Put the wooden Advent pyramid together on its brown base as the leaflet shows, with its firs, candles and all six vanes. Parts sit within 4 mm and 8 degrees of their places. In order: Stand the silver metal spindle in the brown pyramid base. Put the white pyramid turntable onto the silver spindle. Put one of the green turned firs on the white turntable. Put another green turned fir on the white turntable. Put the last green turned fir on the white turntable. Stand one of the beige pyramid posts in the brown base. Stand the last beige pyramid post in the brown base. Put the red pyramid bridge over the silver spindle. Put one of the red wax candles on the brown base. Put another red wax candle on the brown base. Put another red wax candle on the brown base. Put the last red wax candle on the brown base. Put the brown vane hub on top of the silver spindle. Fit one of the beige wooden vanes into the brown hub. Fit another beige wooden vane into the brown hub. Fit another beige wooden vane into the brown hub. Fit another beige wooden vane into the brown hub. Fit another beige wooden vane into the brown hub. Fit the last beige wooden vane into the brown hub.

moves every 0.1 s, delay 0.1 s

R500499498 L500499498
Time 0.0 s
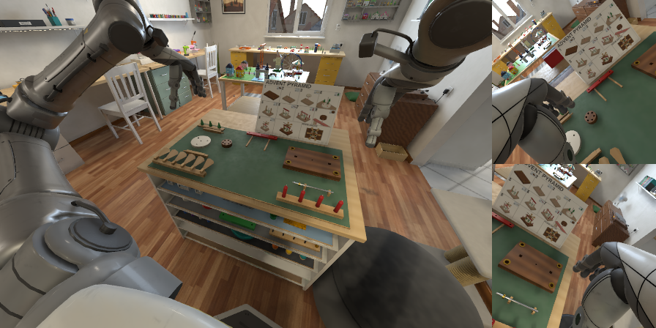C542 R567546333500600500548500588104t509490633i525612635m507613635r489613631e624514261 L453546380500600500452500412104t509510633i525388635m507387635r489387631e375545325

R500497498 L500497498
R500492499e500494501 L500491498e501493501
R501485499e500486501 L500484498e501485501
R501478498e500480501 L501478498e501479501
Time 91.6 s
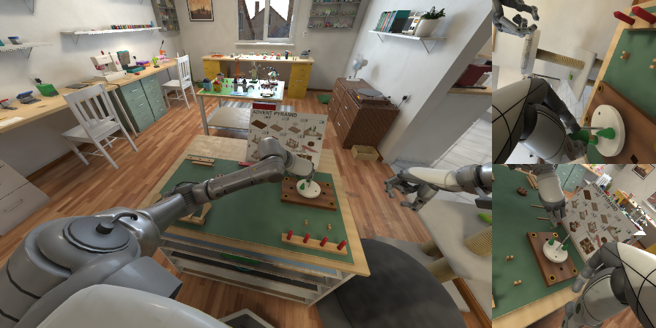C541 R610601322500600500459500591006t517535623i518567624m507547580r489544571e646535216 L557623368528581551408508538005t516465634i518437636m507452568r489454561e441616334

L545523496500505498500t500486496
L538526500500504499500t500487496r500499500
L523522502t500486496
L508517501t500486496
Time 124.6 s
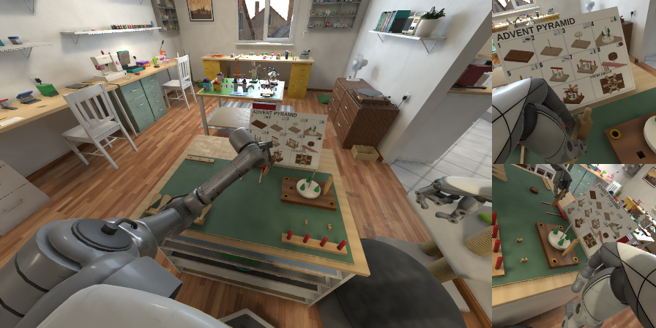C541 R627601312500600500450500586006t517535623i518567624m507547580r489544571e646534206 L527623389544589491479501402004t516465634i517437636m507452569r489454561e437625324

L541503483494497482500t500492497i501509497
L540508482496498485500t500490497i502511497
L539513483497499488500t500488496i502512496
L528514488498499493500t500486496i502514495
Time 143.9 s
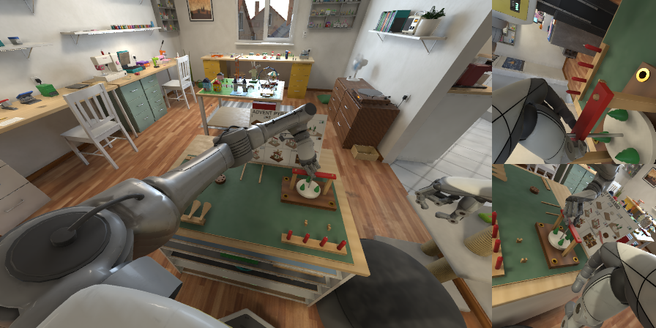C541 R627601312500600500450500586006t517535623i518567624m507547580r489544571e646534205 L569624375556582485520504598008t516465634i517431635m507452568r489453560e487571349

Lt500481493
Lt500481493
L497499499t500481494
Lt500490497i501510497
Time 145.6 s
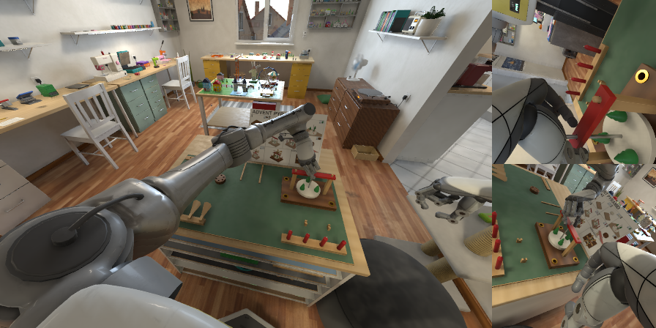C541 R627601312500600500450500586006t517535623i518567624m507547580r489544571e646534205 L568623375556582486520504598020t514475634i516424636m507453578r489457570e484571350

L476479465499493509500e451499514
L479487452499490513500
L485495446499488515500t501497500i500504500
L489502444498488515500t501496500i500505500
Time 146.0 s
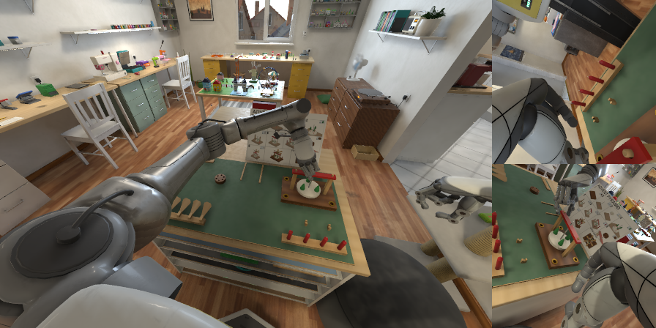C542 R627601312500600500450500586006t517535623i518567624m507547580r489544571e646534205 L560615363546588492509505600020t514475634i516424636m507454580r489457571e464569356

L492506445498488515500t500499500i500502500
L493510445498488515500t500495499i500506498m500499500e497498501
L494514446499488515500t500500501i500501500
L494518447499488515500t500499500i500502500
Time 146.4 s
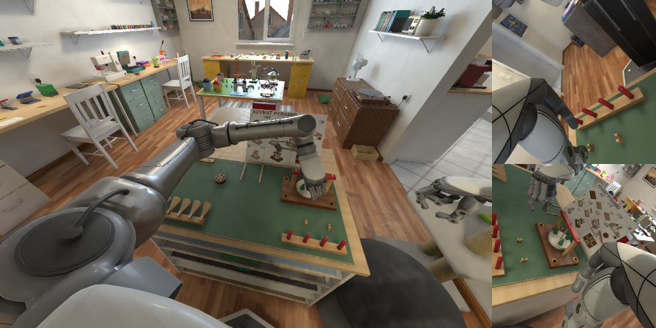C541 R627601312500600500450500586006t517535623i518567624m507547580r489544571e646534205 L555618340525597498489505599014t515471634i517429635m507453580r489457571e457569357

L495522451499489514500t500492498i501508498m500500498r500500498
L495527456499490513500t500499500i499499500m499500501r500500501
L496527467499493509500i499497501r500500501
L497523483499497504500
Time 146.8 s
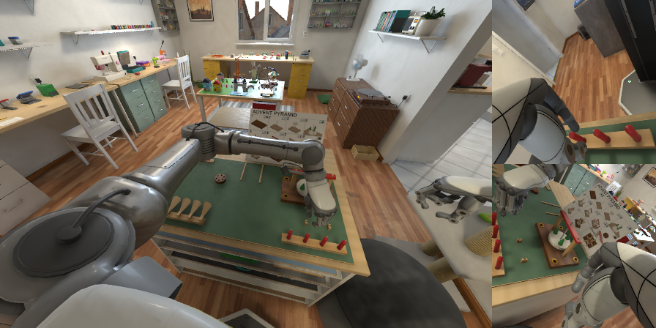C541 R627601312500600500450500586006t517535623i518567624m507547580r489544571e646534206 L552628320504600500472501596006t516466633i517434634m507453579r489457570e461571356

L498515494
L498507499500500500500
hold
hold
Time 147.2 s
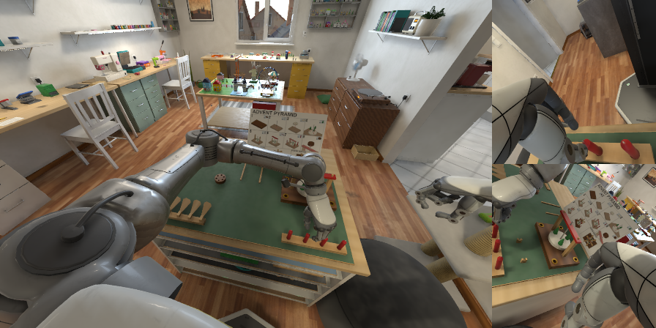C541 R627601312500600500450500586006t517535623i518567624m507547580r489544571e646534206 L552635315500600500469500595012t515469634i516429636m506453581r489457572e462575355

hold
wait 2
L499499501
hold
hold
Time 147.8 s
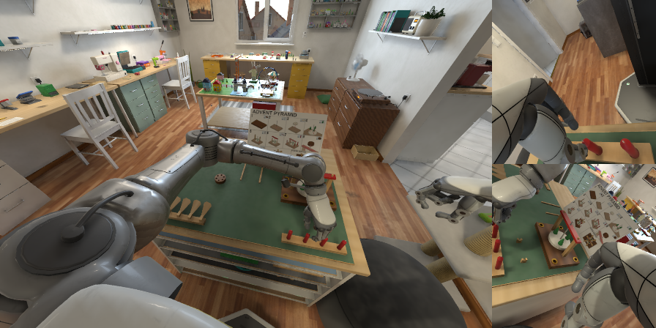C541 R627601312500600500450500586006t517535623i518567624m507547580r489544571e646534206 L552635315500600500469500595012t515469634i516429636m506453581r489457572e462575355

L499499500
Le502498500
hold
hold
L498504500
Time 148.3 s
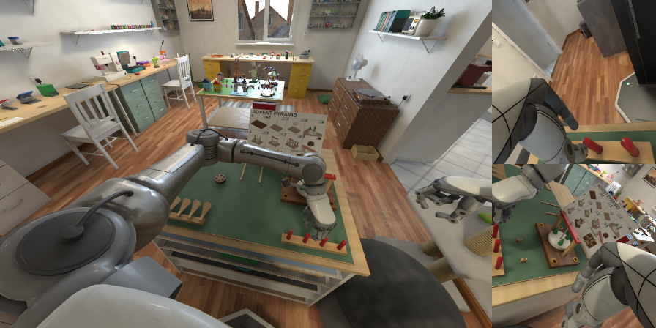C541 R627601312500600500450500586006t517535623i518567624m507547580r489544571e646534206 L552635316500600500469500595012t515469634i516429636m506453581r489457572e462575355

L498509500
L498515500500499499500
L498519500i501500500
L498517499
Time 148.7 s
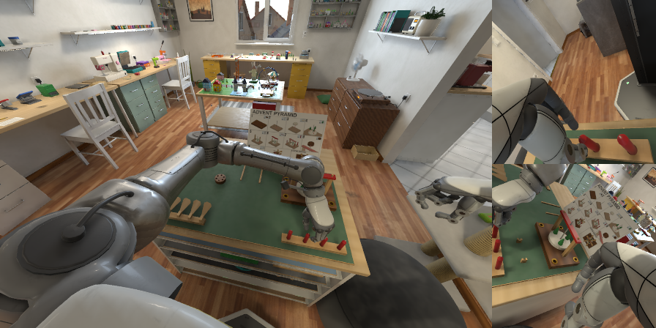C541 R627601312500600500450500586006t517535623i518567624m507547580r489544571e646534206 L552639316500600500469500595012t515469634i516429636m506453581r489457572e462577355

L499512499
L499506499i499500500
hold
L498499500
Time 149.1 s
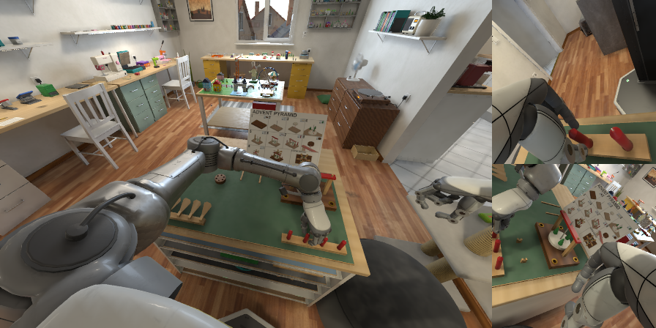C541 R627601312500600500450500586006t517535623i518567624m507547580r489544571e646534206 L552645316500600500469500595013t515470634i517429636m506453581r489457572e462581354

Lt501496500i500505500
Lt501495500i501506500
Lt501495500i501507500
Lt501496500i501507500
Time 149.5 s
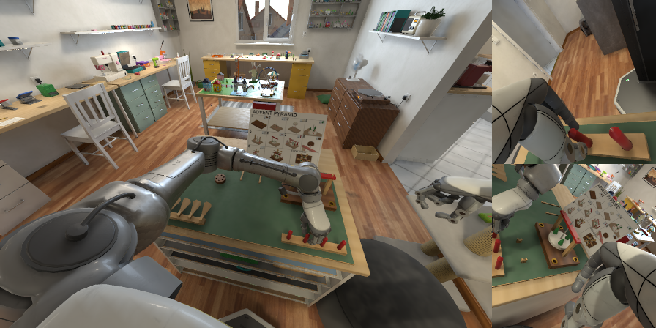C541 R627601312500600500450500586006t517535623i518567624m507547580r489544571e646534206 L551645316501600500469500595008t516467634i517433636m506453581r489457572e461581354

Lt501496500i500506500
Lt500499500i500503499
Lt501494498i501507497m500500498r500500499
Lt501488496i502512495m501500496r500500497
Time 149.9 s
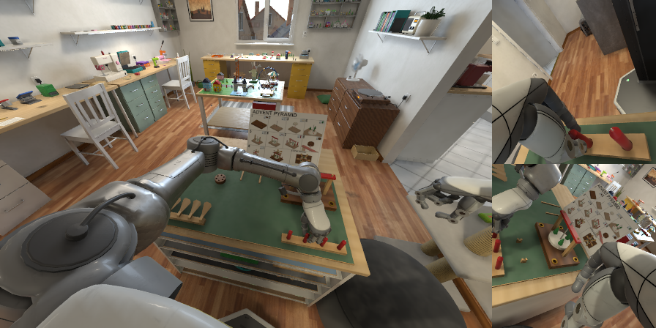C541 R627601312500600500450500586006t517535623i518567624m507547580r489544571e646534206 L551645316501600500469500595003t516465635i517437637m506453581r489457572e461581354

Lt501485495i502514495
Lt501485495m500500497r500500497
L499495499t501485495i502514495m500500497r500500497
L499488499t501486496m500500497r500500497
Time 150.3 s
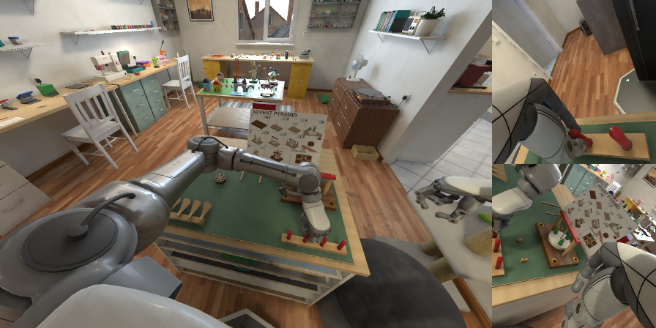C541 R627601312500600500450500586006t517535623i518567624m507547580r489544571e646534206 L551645316500600500469500595001t516463634i517438636m507453576r489457568e461580354

L499482500t501486496m500500497r500500497
L498480499t501486496m500500497r500499497e502487504
L499484499t501486496m500500497r500499497
Lt501486496m500500497r500499497
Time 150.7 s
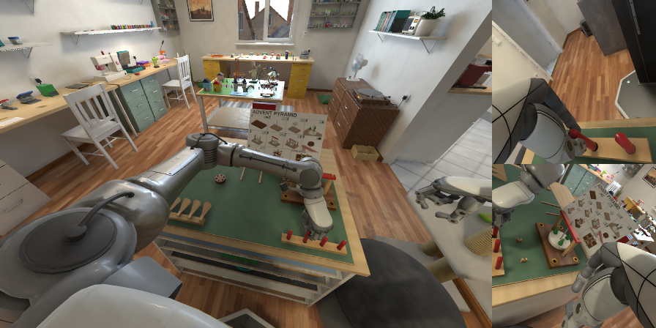C541 R627601312500600500450500586006t517535623i518567624m507547580r489544571e646534206 L551638316501600500469500595002t516463634i517438636m507452573r489456565e461577355

L499498500t501486495m500500497r500499497
Lt501486495m500500497
Lt501486495m500499497r500499499
L496496501t501486496r500499499
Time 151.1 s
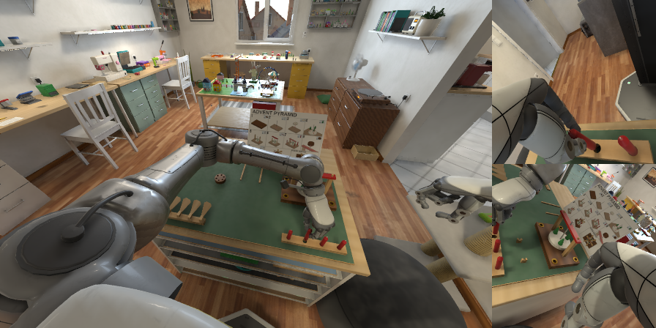C541 R627601312500600500450500586006t517535623i518567624m507547580r489544571e646534206 L552636316501600500469500595002t516463634i517438636m507452569r489455561e461575355

L492491503t501486496
L485483511500497500500t501486496
L478476523500494500500t501486496
L475473535500492500500t501486496
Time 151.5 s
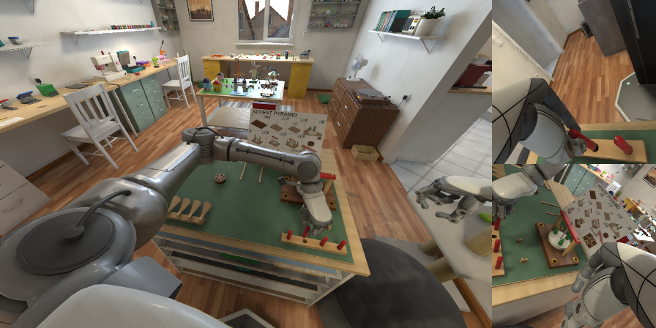C541 R627601312500600500450500586006t517535623i518567624m507547580r489544571e646534206 L548633318500600500467500594002t516463634i517438636m507451568r489454560e457573356

L477473543500491500500t500486495
L482474548500490501500t500486495
L488476550500490501500t500486495e485482502
L491479552500490501500t500486496e492482502
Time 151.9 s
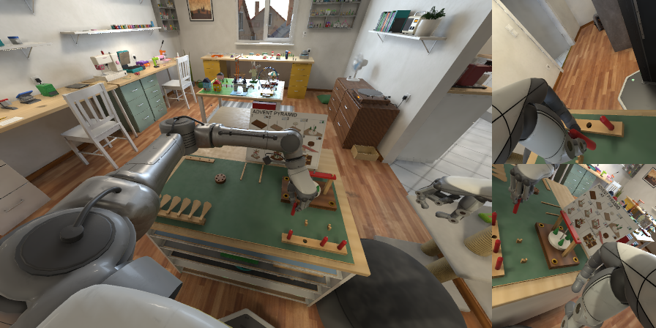C541 R627601312500600500450500586006t517535623i518567624m507547580r489544571e646534205 L540621336501600500455500589002t516463634i517438636m507451568r489454560e445565358

L494481552500489500500t500486496
L497483554501489500500t500486496
L499485555501490500500t500486495
L503489555501490501500t500486495
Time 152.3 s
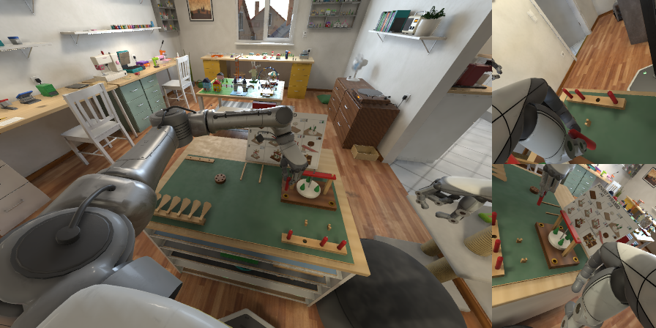C541 R627601312500600500450500586006t517535623i518567624m507547580r489544571e646534205 L538613359501600500441500581002t516463634i517438636m507451568r489454560e441559359

L508492555501489501500t500486495e526495501
L515498552501489500500t500486496e536495501
L522506550501490500500t500486496
L523519538502493500500t500486496
